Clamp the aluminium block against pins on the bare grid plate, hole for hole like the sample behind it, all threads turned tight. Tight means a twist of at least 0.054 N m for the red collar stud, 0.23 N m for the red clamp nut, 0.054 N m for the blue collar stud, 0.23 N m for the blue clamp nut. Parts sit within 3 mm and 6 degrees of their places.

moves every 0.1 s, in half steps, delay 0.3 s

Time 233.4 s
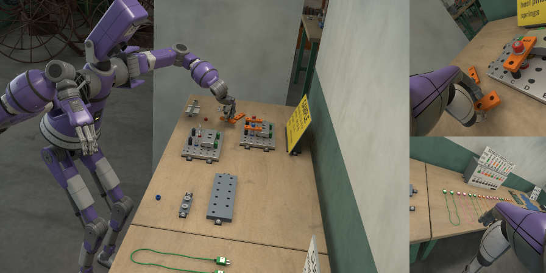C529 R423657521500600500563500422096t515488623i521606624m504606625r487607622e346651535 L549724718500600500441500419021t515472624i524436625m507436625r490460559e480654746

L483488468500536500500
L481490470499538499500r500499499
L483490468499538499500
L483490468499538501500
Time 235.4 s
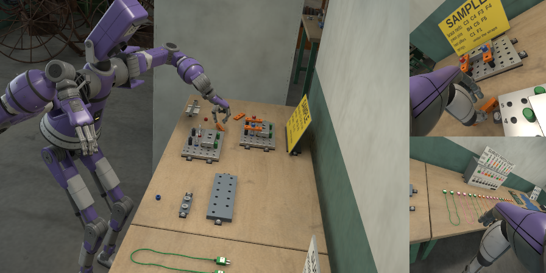C529 R423657521500600500563500422096t515488623i521606624m504606625r487607622e346651535 L538721702500600500402500478025t515473625i524433626m506433626r490460566e469656755

L504520514499484501500
L502526510500492500500
L499526504
L500524500500500500500
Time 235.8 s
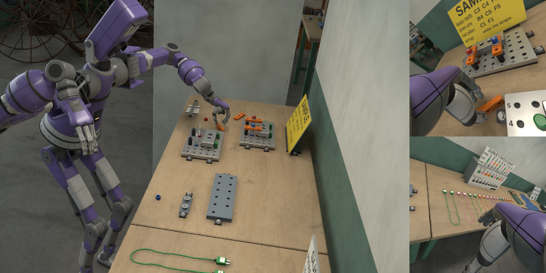C529 R423657521500600500563500422096t515488623i521606624m504606625r487607622e346651535 L539724705500600500406500466026t515473625i524433626m506433626r490460566e470656755

L500518500
hold
hold
hold
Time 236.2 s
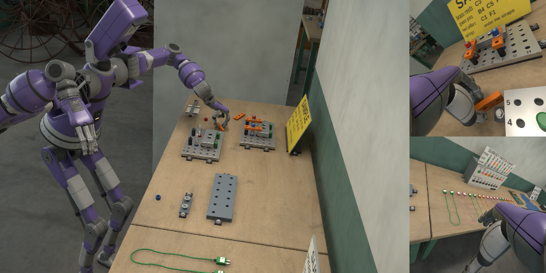C529 R423657521500600500563500422096t515488623i521606624m504606625r487607622e346651535 L539729706500600500407500464026t515473625i524433626m506433626r490460566e471657754

hold
Lt500495500i500505500m500504500
Lt500493500i500507500m500506500
Li500507500
Lt500494500i500507500m500506500
Lt500495500i500507500m500506500
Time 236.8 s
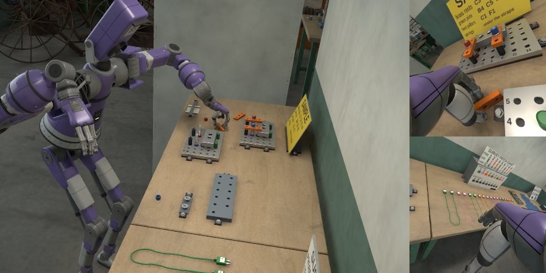C529 R423657521500600500563500422096t515488623i521606624m504606625r487607622e346651535 L539730706500600500407500464021t515471625i524435626m506435626r490460566e471657754

Lt500495499i499503499m500506499
Li499505498m500502498
Lt501488496i498507497m500504497r500500498
Lt502482494i498510497m500506497r500500497
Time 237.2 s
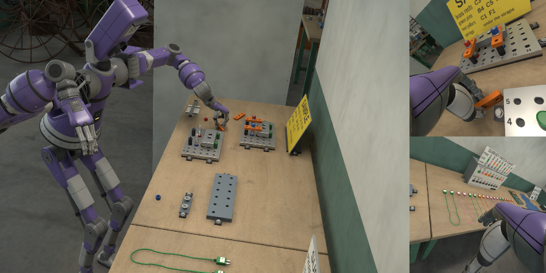C529 R423657521500600500563500422096t515488623i521606624m504606625r487607622e346651535 L539730706500600500407500464009t515466625i525442627m506441626r490460566e471657754

Lt502481493i498510496m500507497
L501500499500500503500i498511496m499508497r500500497
L504498501497500513500r500500497
L510498504491500522500
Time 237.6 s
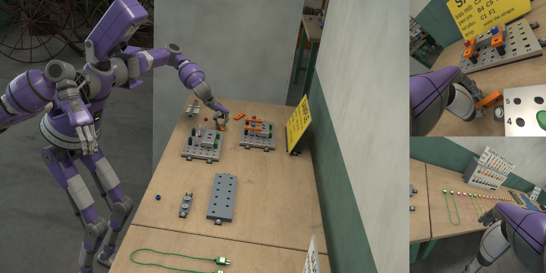C529 R423657521500600500563500422096t515488623i521606624m504606625r487607622e346651535 L539730706500600500407500464007t515464625i524443626m506442625r490459564e471657754

L512498505489500528500r500499497
L512500505488500532500
L513500503486500533500
L513500503486500533500r500499497
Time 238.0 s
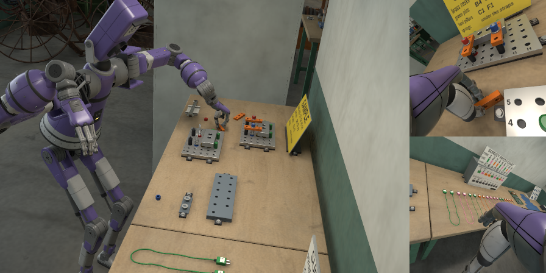C529 R423657521500600500563500422096t515488623i521606624m504606625r487607622e346651535 L540730706491600497407490464007t515464624i524443626m506442625r490459561e472656753

L512502505486500533500
L512504505486500533500
L510504504489500530500
L509504502490500526500
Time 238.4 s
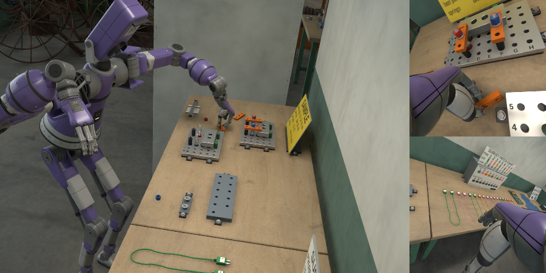C529 R423657521500600500563500422096t515488623i521606624m504606625r487607622e346651535 L541730707463592486414461467007t515464624i524443626m506442625r490458557e479655747

L507502504493498520500e528498471
L506502502494500516500e523496475
hold
L500500500499500501500
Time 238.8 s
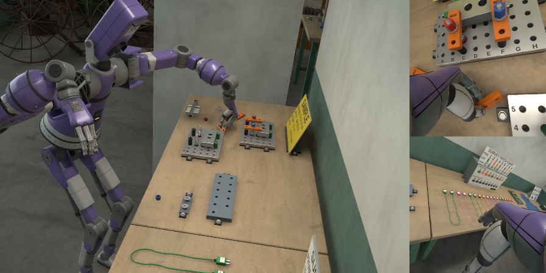C529 R423657521500600500563500422096t515488623i521606624m504606625r487607622e346651535 L543730707446581479424442471007t515464624i524443626m506442625r490458556e485655742

hold
hold
hold
hold
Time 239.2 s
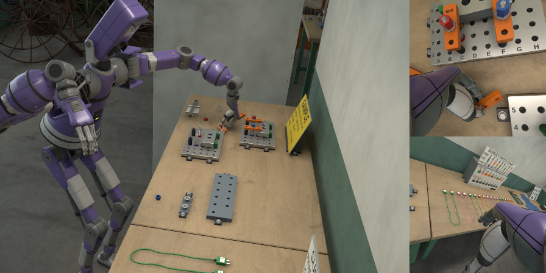C529 R423657521500600500563500422096t515488623i521606624m504606625r487607622e346651535 L543731707440576477429435472007t515464624i524443626m506442625r490458556e488655739

hold
L500500503
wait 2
Lt501483494m500507497r500499500
L500498500t501492498i499505499m500503499
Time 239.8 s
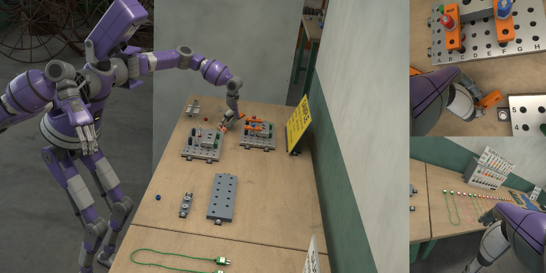C529 R423657521500600500563500422096t515488623i521606624m504606625r487607622e346651535 L543731708440577477429436472007t515464624i524443626m506442625r490458556e488655739

Lt500501500i500499500m499500500r500501500
Lm500499500r500501500
Lt500501500i500499500m500498500
Lt500501500i500498500m500498500
Lt500503500i500497500m500497500
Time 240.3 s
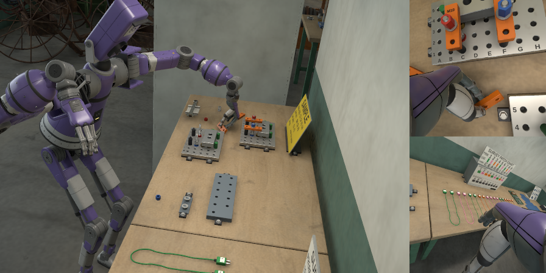C529 R423657521500600500563500422096t515488623i521606624m504606625r487607622e346651535 L543730708440577477429436472010t515466625i524441626m505441626r490458556e487655739

Lt500508500i500490499m500492500r500501504
Lt500513500i499487499m501487500r500502506
Lm501486500r500502506
L501502501m501486500r500501506
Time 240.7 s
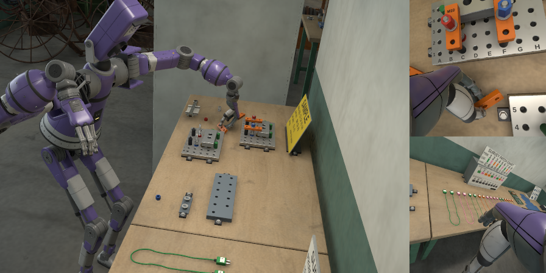C529 R423657521500600500563500422096t515488623i521606624m504606625r487607622e346651535 L543730708440577477429436472015t515468625i524438626m505438626r490458556e487655739

Li500496500m501487500r500500504
Li500496500m501487501
Lm501487502
Li501497501m501487503r500500501
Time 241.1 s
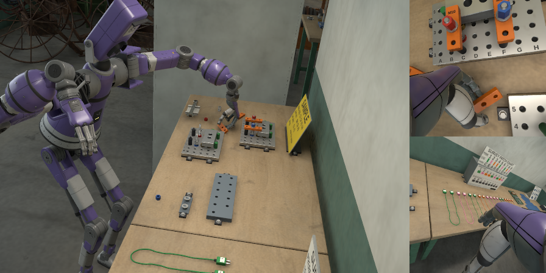C529 R423657520500600500563500422096t515488623i521606624m504606625r487607622e346651535 L543730708440577477428436472035t515479625i523428625m506431624r490460564e487655739

L503506503m501487503
L506504502m501487503
L509504502m500487502
L512502505
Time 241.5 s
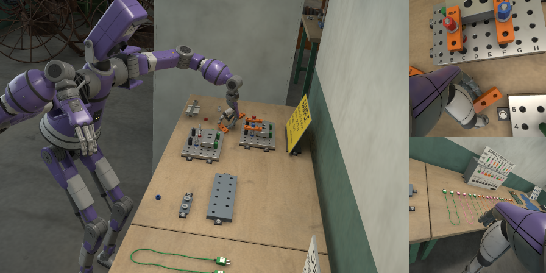C529 R423657520500600500563500422096t515488623i521606624m504606625r487607622e346651535 L544729708441577477428436472038t515480625i524427625m507428624r490460566e487655739

L512500508
L513498506i500501500
L510494504503500497500m500493501
L506490502505500488500i500502499m500495501
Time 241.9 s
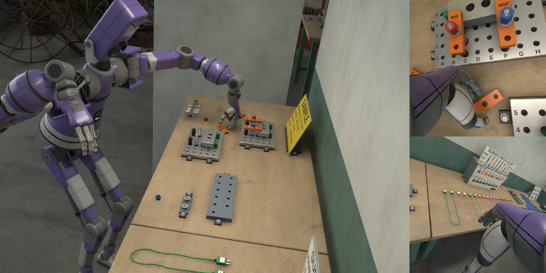C529 R423657520500600500563500422096t515488623i521606624m504606625r487607622e346651535 L546729708441577477428436472041t515480625i524425626m507423625r490460566e488655738

L500484503507500480500m500499501
L496480502511500472500m500508500
L493484499512500468500m500510499
L489490498514500467500
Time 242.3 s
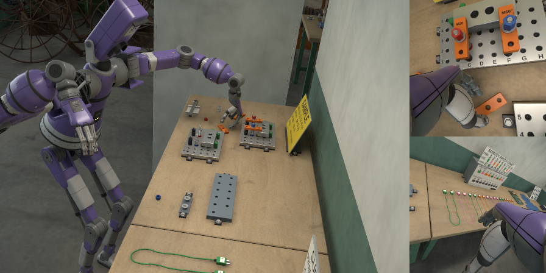C529 R423657521500600500563500422096t515488623i521606624m504606625r487607622e346651535 L547727709445581479425441470044t515480625i524427625m507416627r490460566e488654738

L486494498512500468500m500504499
L484498497512500468500
L481500497512500468500
L480502496512500468500
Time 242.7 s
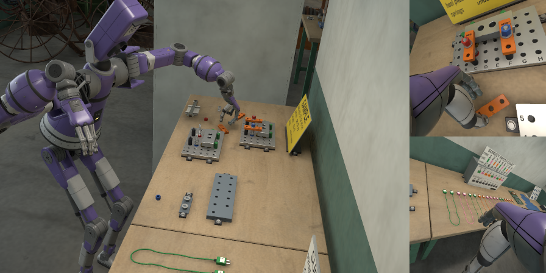C529 R423657521500600500563500422096t515488623i521606624m504606625r487607622e346651535 L546724710467593488413464466039t515480625i524427625m506425626r490460566e480654747

L483502495511500472500
L487500497510500477500
L493500499506500484500
L497502500
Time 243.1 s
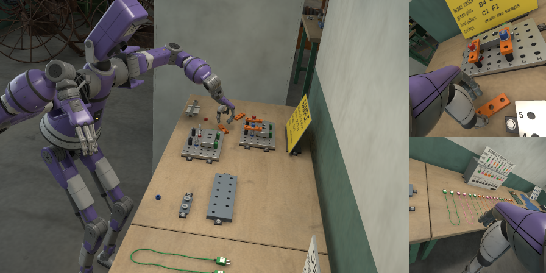C529 R423657521500600500563500422096t515488623i521606624m504606625r487607622e346651535 L543724709491600497407490464038t515480625i524427625m506426625r490460566e472656753

L499502501
hold
L500500500
L502506494
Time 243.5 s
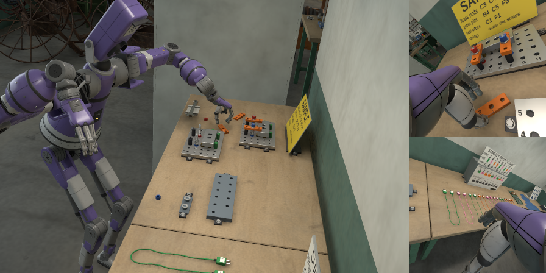C529 R423657521500600500563500422096t515488623i521606624m504606625r487607622e346651535 L542724709500600500407500463038t515480625i524427625m506426625r490460566e470656755

L506518487500498500500
L508526485
L508530488500498500500
L504526493500498500500
L501520499
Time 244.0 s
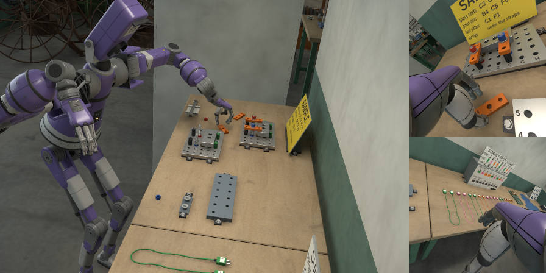C529 R423657521500600500563500422096t515488623i521606624m504606625r487607622e346651535 L543727707500600500407500463038t515480625i524427625m506426625r490460566e473656753

L500512500
L500506500
hold
hold
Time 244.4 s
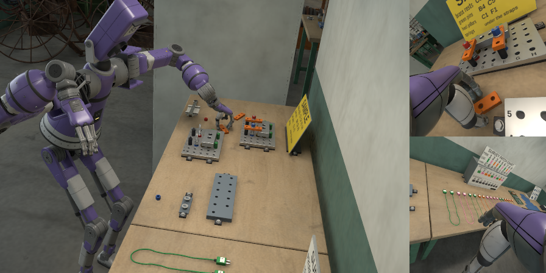C529 R423657521500600500563500422096t515488623i521606624m504606625r487607622e346651535 L544732706500600500408500462038t515480625i524427625m506426625r490460566e475657751

Lt500496500i500502501m500504500
Lt500494500i500504501m500505500
Lt500494500i500504500m500505500
Lt500494500i500506500m500505500
Lt500494500i500506500m500505500
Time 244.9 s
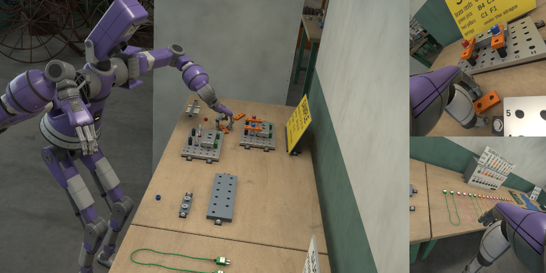C529 R423657521500600500563500422096t515488623i521606624m504606625r487607622e346651535 L544732706500600500408500462037t515479625i524427625m506427625r490460566e475657751

Lt500494500i500506500m500505500
Lt500498499i499502499m500501499
Lt501490497i499505498m500504498r500500499
Lt502482494i498508497m499508496r500500497
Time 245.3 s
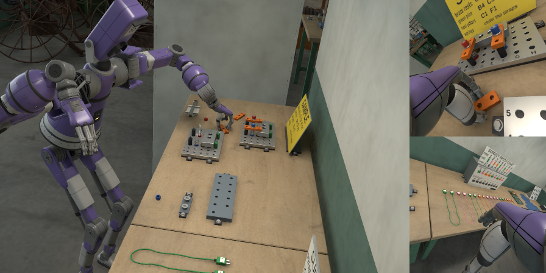C529 R423657521500600500563500422096t515488623i521606624m504606625r487607622e346651535 L544732706500600500408500462024t515473625i524434626m506434626r490460566e475657751

Lt502477492i498511497m499511496
L499494499r500500497
L498472496t502479493i499511497r500500497
L497452495500502500500
L491448486500512500500r500500497
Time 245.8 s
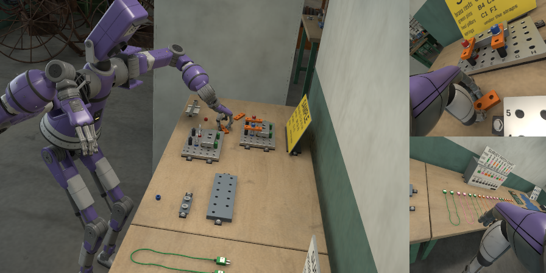C529 R423657521500600500563500422096t515488623i521606624m504606625r487607622e346651535 L544732706500600500408500462021t515470624i523435625m506435625r490460563e475657751

L486454477500522500500
L484466475500530500500r500499497
L484478475499534501500
L483484474499536501500
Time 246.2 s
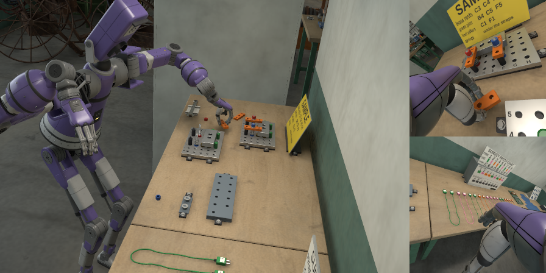C529 R423657521500600500563500422096t515488623i521606624m504606625r487607622e346651535 L542722703500600500405500470021t515470624i524435625m506435625r490460559e472656753

L481486470500538500500t501480493r500499498
L481488470500536500500
L481490467500536500500
L480490469500536500500r500499500
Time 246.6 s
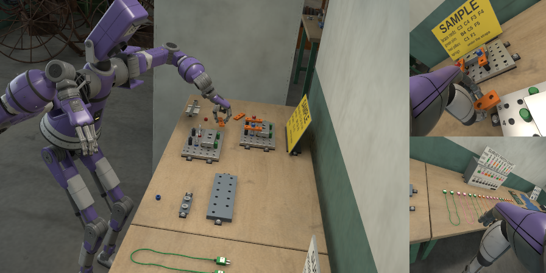C529 R423657521500600500563500422096t515488623i521606624m504606625r487607622e346651535 L539718698500600500400500493021t515470624i524435625m506435625r490459557e469656755

L480488469499536501500
L480488469499536501500
L481488467500538500500
L480490469499536499500
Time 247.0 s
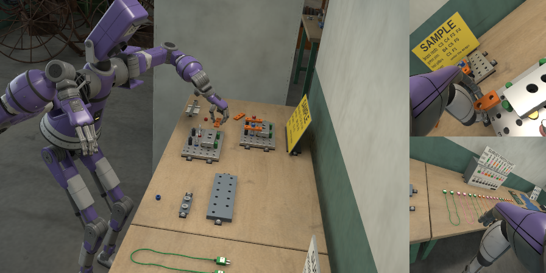C529 R423657521500600500563500422096t515488623i521606624m504606625r487607622e346651535 L534716691500600501402500521021t515470624i524435625m506435625r490458556e467656757

L480490469500536500500
L480488469500536500500
L481488467499536501500
L480490469499536501500
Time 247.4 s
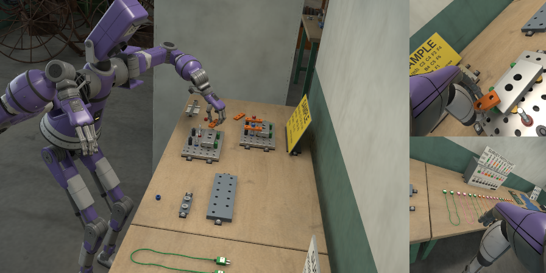C529 R423657521500600500563500422096t515488623i521606624m504606625r487607622e346651535 L530714684500600500412500547021t515470624i524435625m506435625r490457556e466656757

L480490469500538500500
L478488467500538500500
L480488469500536500500
L480488469500536500500
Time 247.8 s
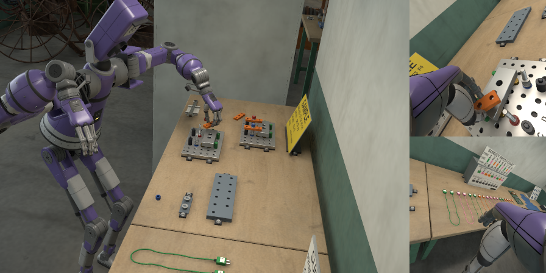C529 R423657521500600500563500422096t515488623i521606624m504606625r487607622e346651535 L525712676500600500431500573021t514470624i524435625m506435625r490457556e468655756

L481488470499536501500
L480488469499536501500
L480490469500536500500
L480490469500536500500e526490483
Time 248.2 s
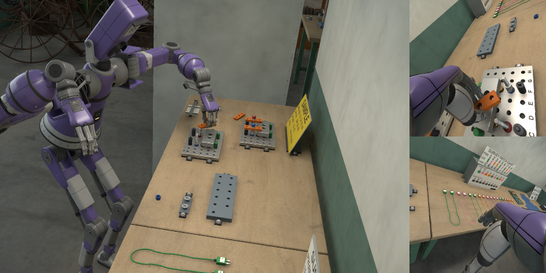C529 R423657521500600500563500422096t515488623i521606624m504606625r487607622e346651535 L520709669500600500454500589021t514470624i524435625m506435625r490457556e471655754

Re496498502 L481488467500536500500e526486480
L481488467500536500500e527486479
L481492470500536500500e528490477
L481492473500536500500e527490479
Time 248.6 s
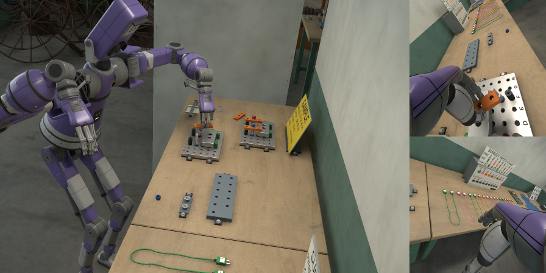C529 R423657521500600500563500422096t515488623i521606624m504606625r487607622e345651535 L516707663500600500477500597021t514470624i524435625m506435625r490457556e475654751

L483496474499534501500
L487510478499524501500
L491522486500512500500
L496518496
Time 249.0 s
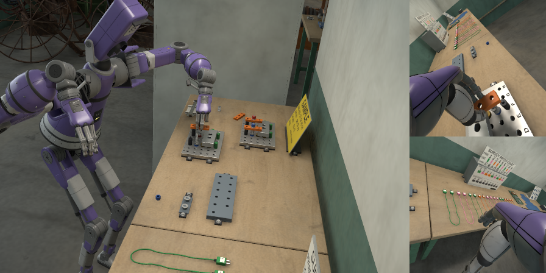C529 R423657521500600500563500422096t515488623i521606624m504606625r487607622e346651535 L512705655500600500507500600021t514470624i524435625m506435625r490457556e483651744

hold
L500498500500500500500
hold
L500500500
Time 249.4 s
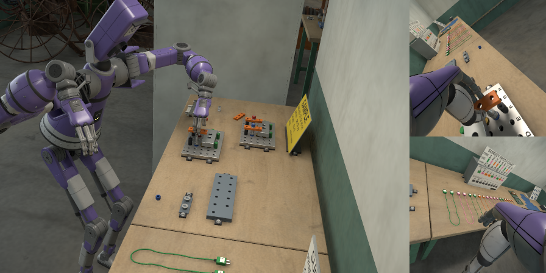C529 R423657521500600500563500422096t515488623i521606624m504606625r487607622e346651535 L511709654500600500513500599021t514470624i524435625m506435625r490457556e484651743

L497506500
L497514500
L499520501
L500522500
L500524500
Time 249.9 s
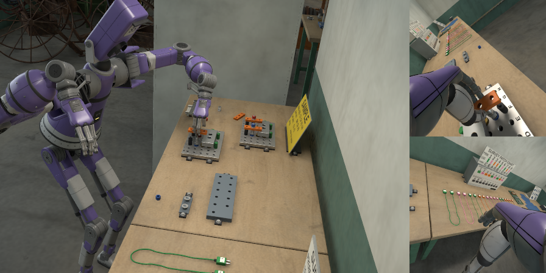C529 R423657521500600500563500422096t515488623i521606624m504606625r487607622e346651535 L510710654500600500513500599021t514470624i524435625m506435625r490457556e484651743

L500524500
L500522500
L500516500
hold
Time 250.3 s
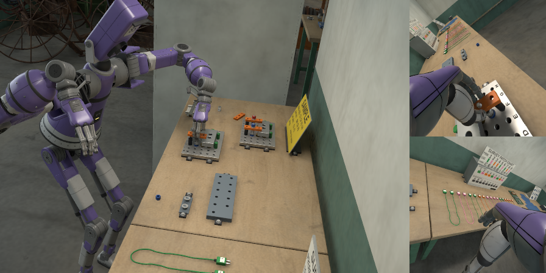C529 R423657521500600500563500422096t515488623i521606624m504606625r487607622e346651535 L510716654500600500513500599021t514470624i524435625m506435625r490457556e485653742

hold
Lt502481494
L499500499t501491498i499505499m500505498
Lt500501500i500499500m500500501
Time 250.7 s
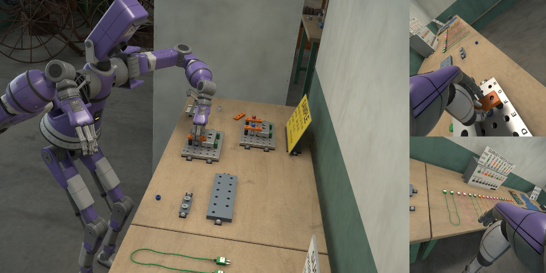C529 R423657521500600500563500422096t515488623i521606624m504606625r487607622e346651535 L510718654500600500513500599021t514470624i524435625m506435625r490457556e485653742

Lm500499500
Lt500501500i500498500m500498500
Lt500501500i500498500m500498500
Lt500503500i500497500m500497500
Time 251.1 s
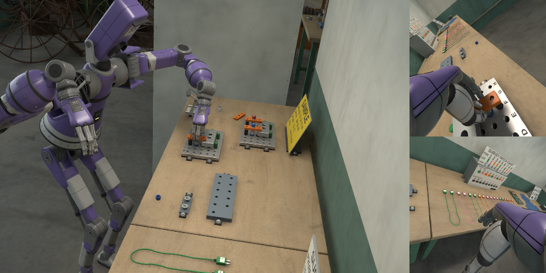C529 R423657521500600500563500422096t515488623i521606624m504606625r487607622e346651535 L510718654500600500513500599023t514473624i524434626m506434626r490457556e485653742

Lt500505500i500496500m500495500r500501504
Lr500502506
Li500498500r500502507
Lt501501500r500501505
L501484501r500500504
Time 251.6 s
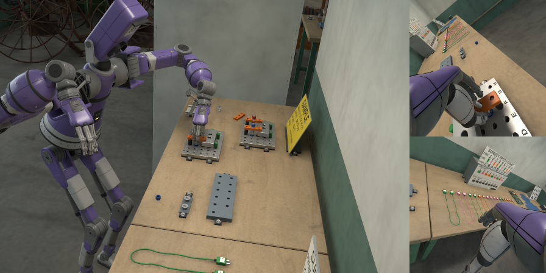C529 R423657521500600500563500422096t515488623i521606624m504606625r487607622e346651535 L510718654500600500513500599033t514477624i524429626m506428626r490459560e485653742

L502460504r500500502
L506442524500496500500
L513438552500490500500
L521458575500486500500
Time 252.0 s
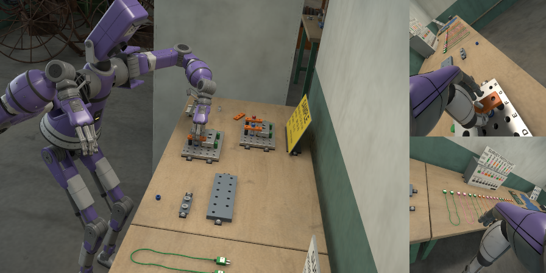C529 R423657521500600500563500422096t515488623i521606624m504606625r487607622e346651535 L510714654500600500513500599035t515478624i524428626m506428626r490460565e484653742

L525488592500482500500
L529508600500480500500
L529512600500480500500
L529514603501480501500
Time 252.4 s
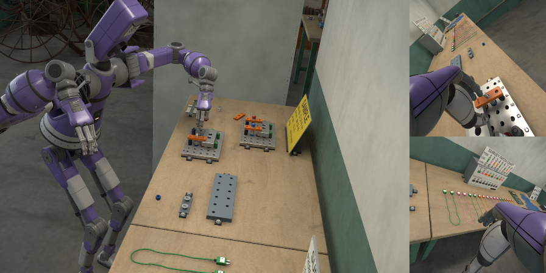C529 R423657521500600500563500422096t515488623i521606624m504606625r487607622e346651535 L514705667500600500504500600035t515478624i524428626m506428626r490460566e477653749

Re499500501 L529514603501480501500e452520524
L529514603500480500500
L527512599501480499500
L529512600503480500500
